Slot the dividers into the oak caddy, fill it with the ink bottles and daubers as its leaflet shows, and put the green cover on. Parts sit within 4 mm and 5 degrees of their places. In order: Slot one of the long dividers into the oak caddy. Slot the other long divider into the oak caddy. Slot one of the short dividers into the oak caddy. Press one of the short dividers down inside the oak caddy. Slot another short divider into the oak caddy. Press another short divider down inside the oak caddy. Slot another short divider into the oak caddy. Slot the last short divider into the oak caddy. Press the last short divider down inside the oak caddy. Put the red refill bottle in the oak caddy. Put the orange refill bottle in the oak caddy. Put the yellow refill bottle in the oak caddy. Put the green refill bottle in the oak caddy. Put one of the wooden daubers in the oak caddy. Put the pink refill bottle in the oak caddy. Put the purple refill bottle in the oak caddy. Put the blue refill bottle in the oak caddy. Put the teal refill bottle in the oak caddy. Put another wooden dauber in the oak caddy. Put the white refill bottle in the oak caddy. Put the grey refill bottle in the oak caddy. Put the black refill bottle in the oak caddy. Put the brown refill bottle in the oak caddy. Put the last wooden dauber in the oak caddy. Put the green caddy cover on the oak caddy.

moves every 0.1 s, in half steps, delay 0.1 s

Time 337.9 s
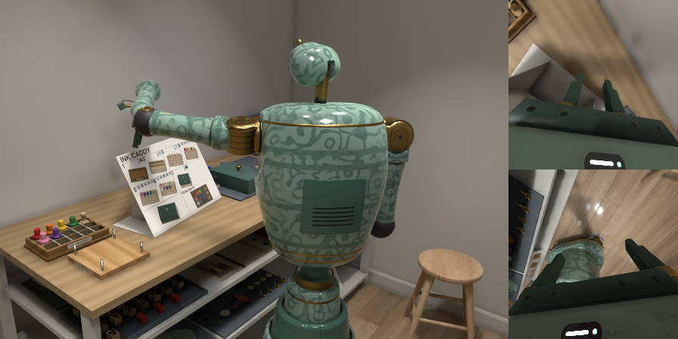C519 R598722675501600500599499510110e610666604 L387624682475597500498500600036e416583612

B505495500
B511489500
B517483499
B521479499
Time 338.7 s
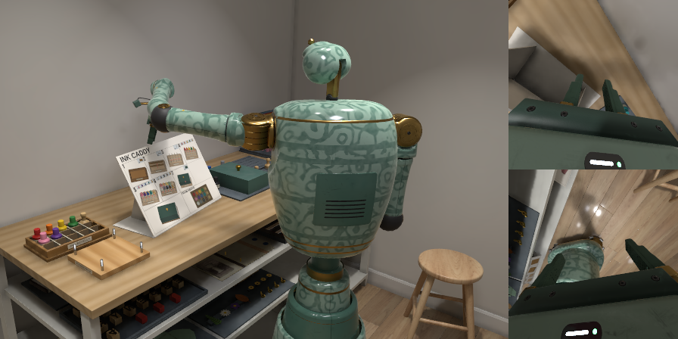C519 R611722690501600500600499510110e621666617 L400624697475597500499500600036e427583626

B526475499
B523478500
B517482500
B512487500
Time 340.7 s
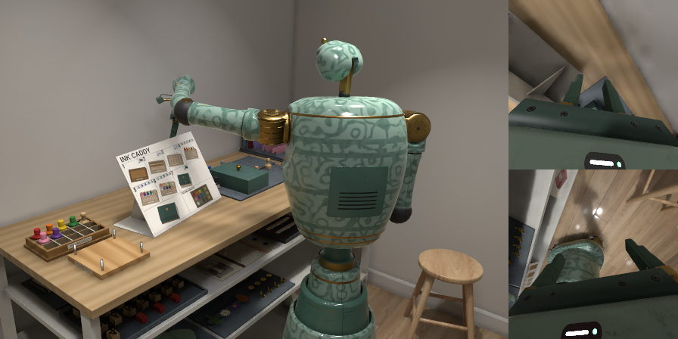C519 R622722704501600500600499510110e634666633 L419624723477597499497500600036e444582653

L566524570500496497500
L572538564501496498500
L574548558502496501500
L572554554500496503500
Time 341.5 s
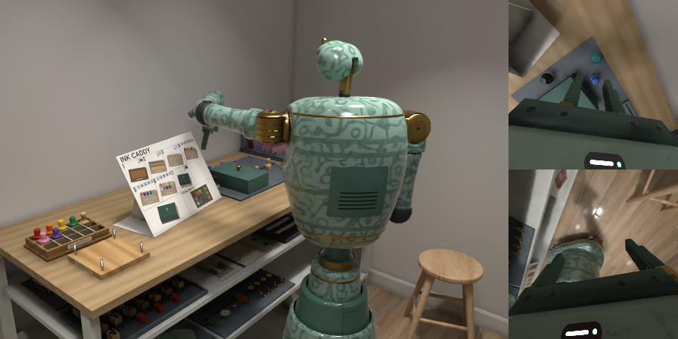C519 R622722704501600500600499510110e634666633 L448648747479598497490500599036e459590676

L524570512
L510556506501500498500
L504540501
L500522500
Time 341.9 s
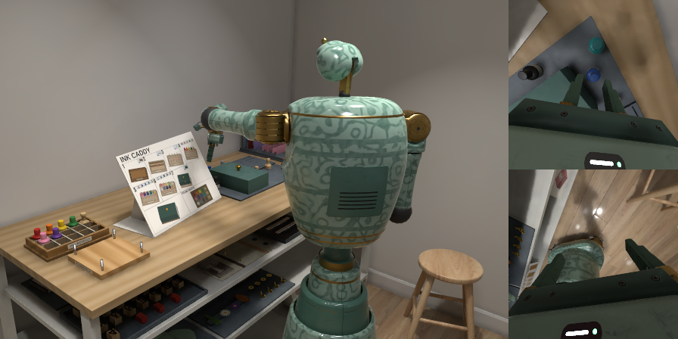C519 R622722704501600500600499510110e634666633 L451660749480598497489501599036e463596679

L500510500
hold
hold
hold
L500508500
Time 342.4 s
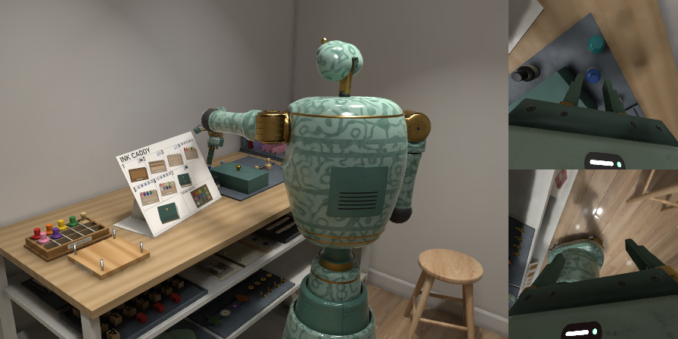C519 R622722704501600500600499510110e634666633 L451662749480598498490500599036e463596679

L500518503
L499530504
L500536503
L502530501
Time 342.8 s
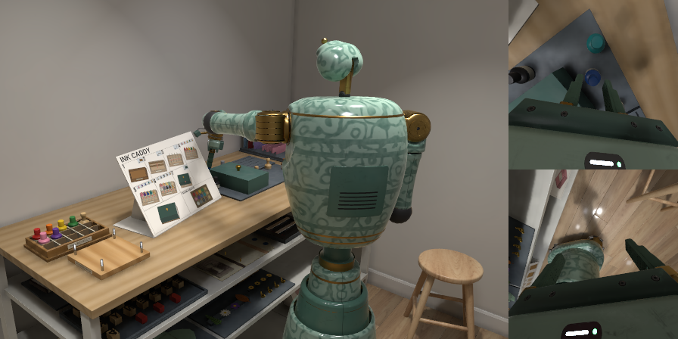C519 R622722704501600500600499510110e634666633 L451668750480598497490501599036e465599680

L500518500
L498508499
hold
hold
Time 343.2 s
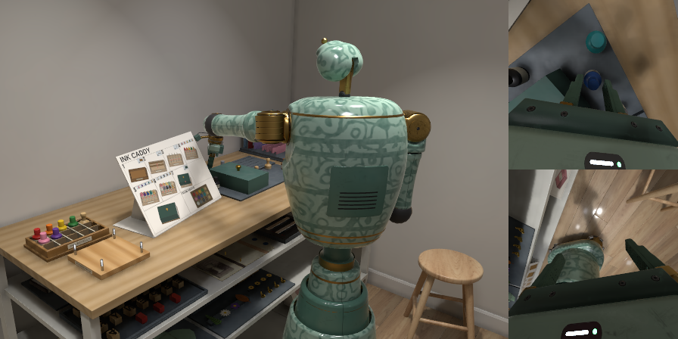C519 R622722704501600500600499510110e634666633 L451671750480598498490500599036e466601680

L500498500500500500464
hold
hold
hold
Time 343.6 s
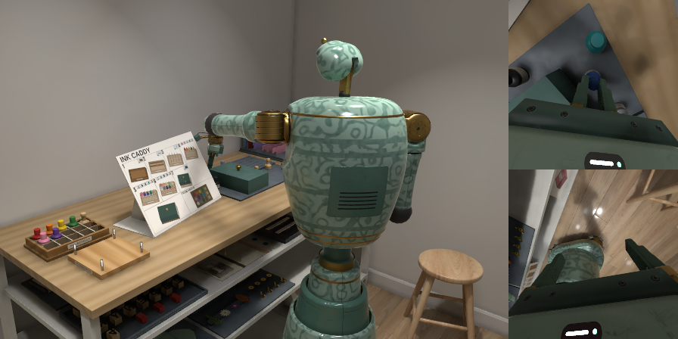C519 R622722704501600500600499510110e634666633 L451671750480598497490500599017e466601681

L501498498
L501490498
L500476500
L498456499
L495438496
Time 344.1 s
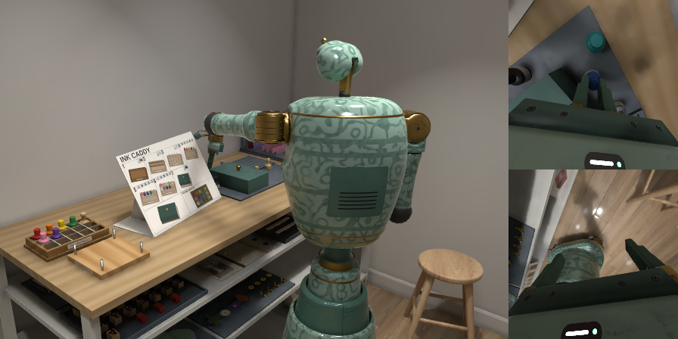C519 R622722704501600500600499510110e634666633 L451666750480598498489500599017e465599680

L489420491
L480408483500498500500e473452479
L468406476e470450474
L456410468499498502500
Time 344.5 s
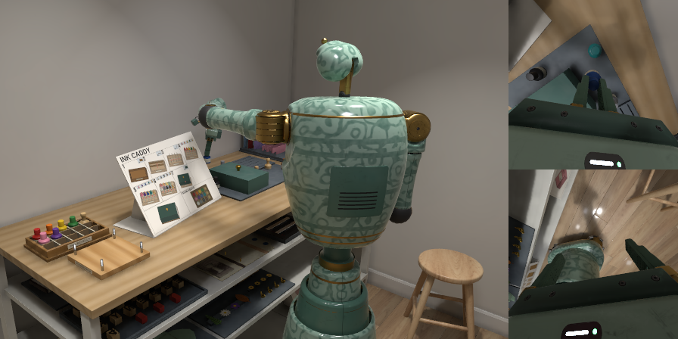C519 R622722704501600500600499510110e634666633 L447647747480598498489499599017e459589675

L447420460
L440430454498500499500
L432440447500500494500
L432448442500500494500
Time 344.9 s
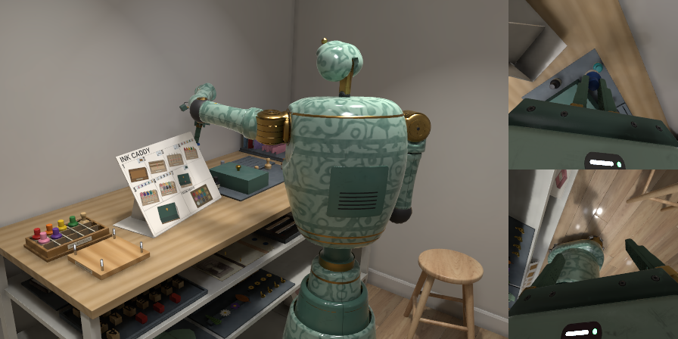C519 R622722704501600500600499510110e634666633 L436633739481598498489500599017e453584669

L432460434500502494500
L434470430
L440482428500502497500
L448490429
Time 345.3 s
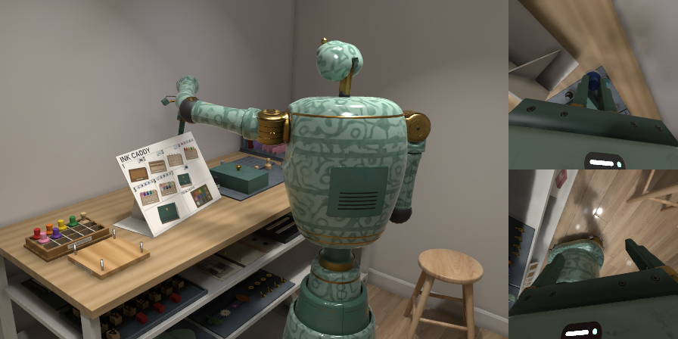C519 R622722704501600500600499510110e634666633 L420625723484599499490500600017e444582654

L460496439500502500500
L471498451499502502500
L482500466499502502500
L488500480
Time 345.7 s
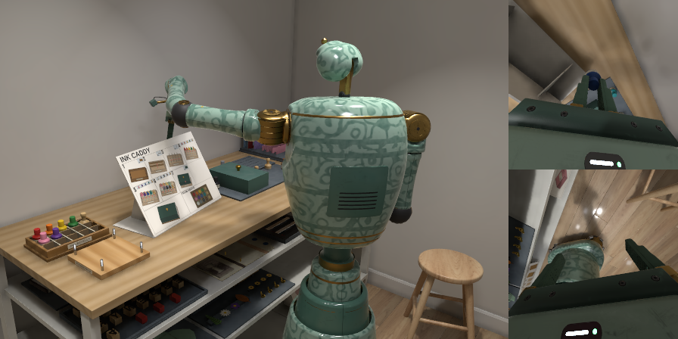C519 R622722704501600500600499510110e634666633 L413625712484599499492500600017e440583644

L495500490
hold
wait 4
L502498501
hold
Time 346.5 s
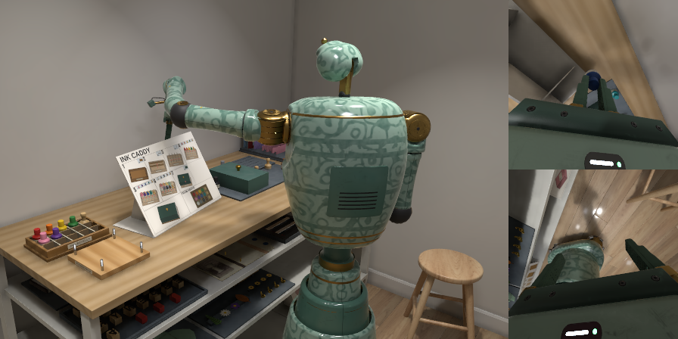C519 R622722704501600500600499510110e634666633 L412625711484599499492500600017e440583643

hold
hold
B499501500
B494506500
B487512501
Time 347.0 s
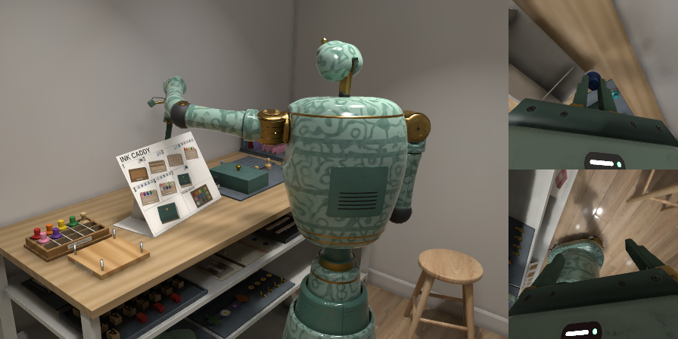C519 R622722704501600500600499510110e633666632 L412625711484599498492500600017e439583642

B480518501
B475523502
B472527502
B471528502
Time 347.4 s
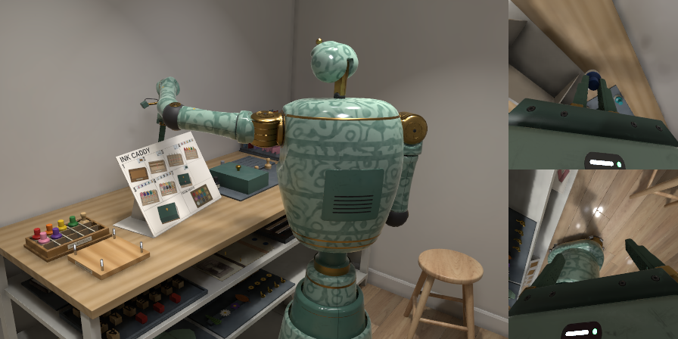C519 R614722694501600500599499510110e624666621 L404625700484599498491500600017e431583630

B471527501
B472526501
B476522501
B481517501
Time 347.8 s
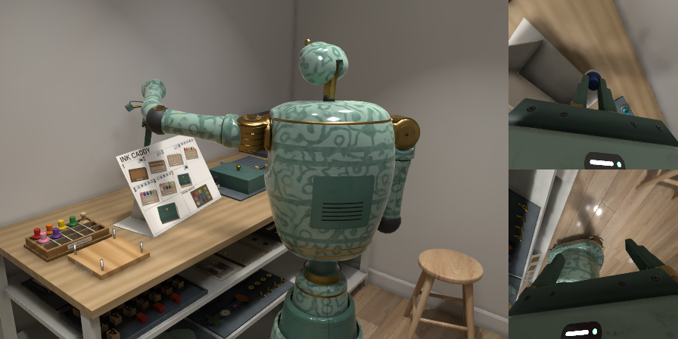C519 R604722681501600500599499510110e615666609 L394625686484599499491500600017e421583617

B488512501
hold
hold
hold
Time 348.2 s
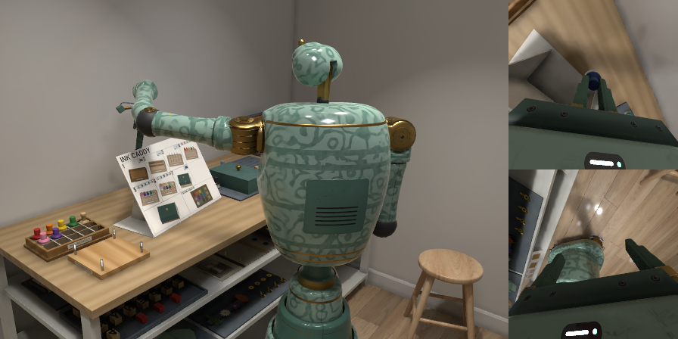C519 R600722676501600500599499511110e612666605 L390625681484599499491500600017e418583614

hold
hold
hold
hold
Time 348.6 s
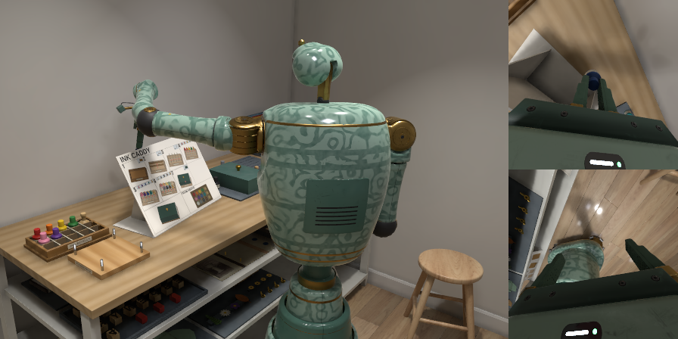C519 R600722676501600500599499511110e612666605 L390625681484599498491500600017e418583614

L497500492
L489502480
L476504461500502500500
L465508446
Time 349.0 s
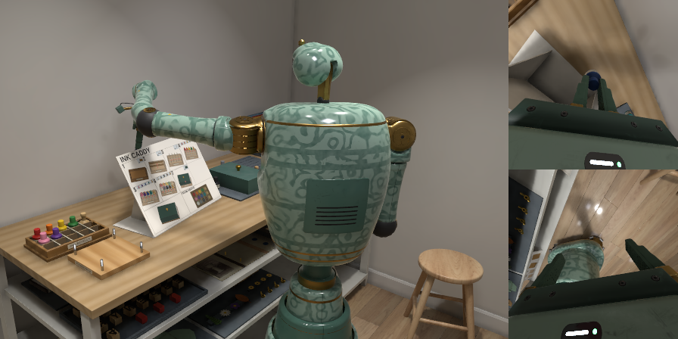C519 R600722676501600500599499511110e612666605 L389625679484599498490500600017e418584612

L455510429501502498500
L449510416500502497500
L446510410
L444508409
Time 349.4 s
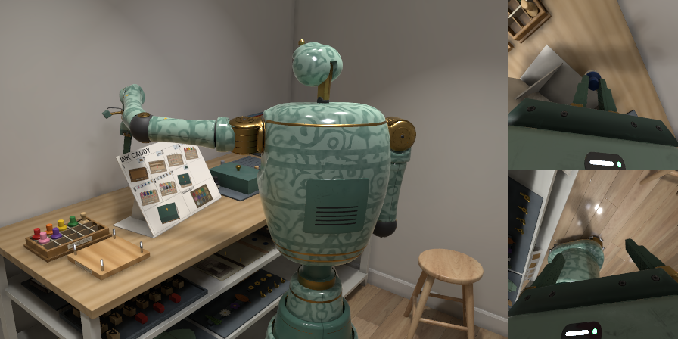C519 R600722676501600500599499511110e612666605 L378628662485599499493500600017e416586596

L444506412500502500500
L443508410
L444510409
L446512410498500499500
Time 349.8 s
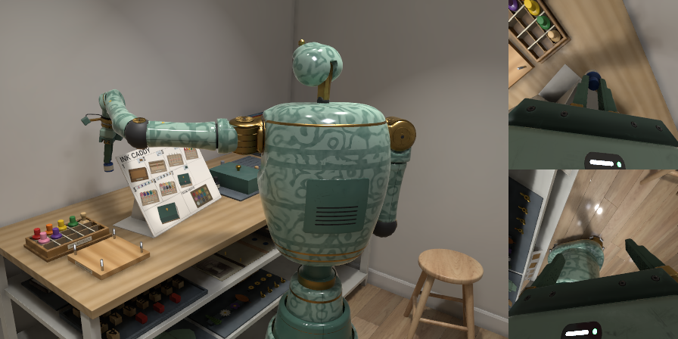C519 R600722676501600500599499511110e612666605 L367630646485599499493500600017e416587587

L451518410500498500500
L458528408e508510448
L469534404500498503500e510516443
L476536402499498504500
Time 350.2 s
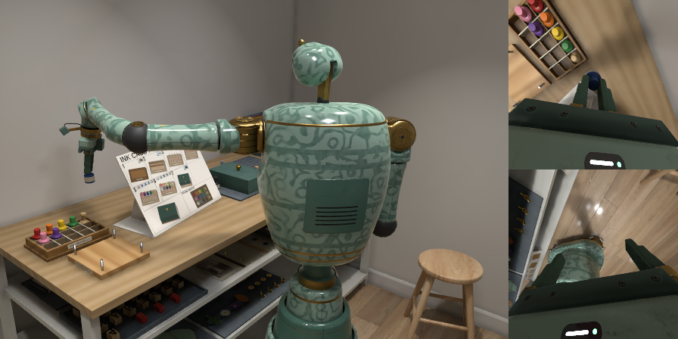C519 R600722676501600500599499511110e612666605 L356635623485599499493500600017e418589574

L480534401499498504500
L485530402499498504500
L488530407499498504500
L489534419497498503500
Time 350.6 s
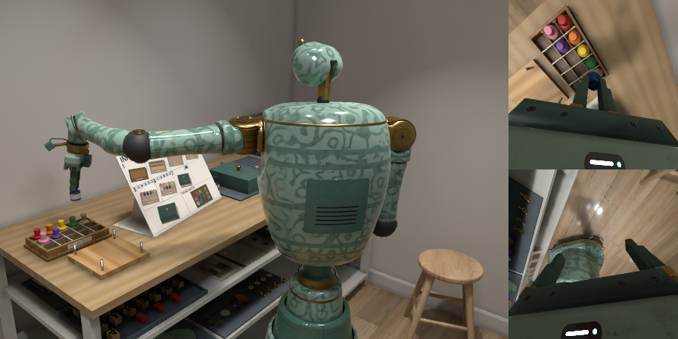C519 R600722676501600500599499511110e612666605 L352642602482598498491501600017e422591561

L492540445
L495544469499498502500e510518485
L499536486
L501522496
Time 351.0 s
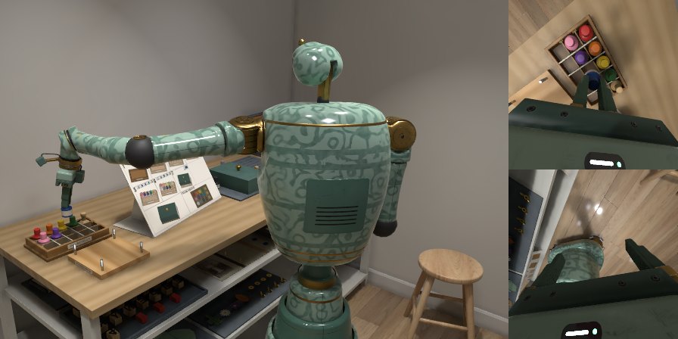C519 R600722676501600500599499511110e612666605 L350650592481598497490501599017e423593558

L501508498
hold
hold
L500508500502500501500
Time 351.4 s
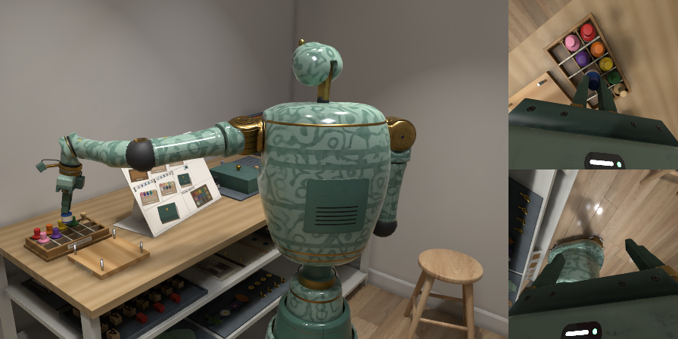C519 R600722676501600500599499511110e612666605 L350653591481598496490502599017e424594558

L500518500502500504500
L500532500
L500542500
L500540500
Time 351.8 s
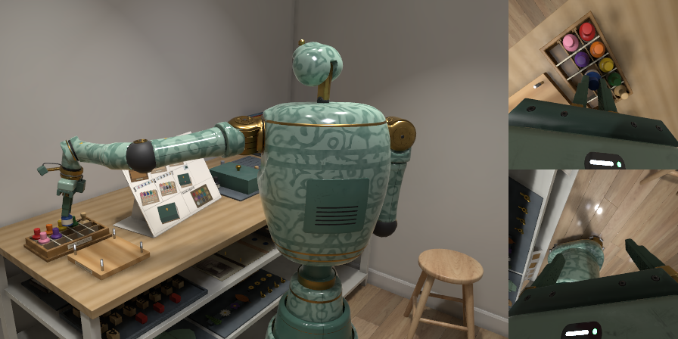C519 R600722676501600500599499511110e612666605 L350657591479598497490501599017e424595557

L500532500
L500528500
L500526500
L501524498
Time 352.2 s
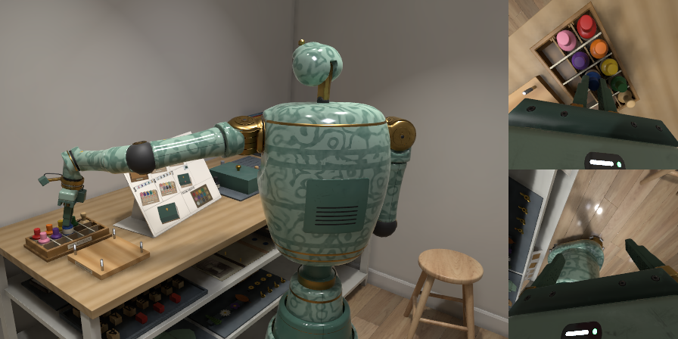C519 R600722676501600500599499511110e612666605 L350666591479598497490501599017e423597559

L501518498e502512501
hold
hold
hold
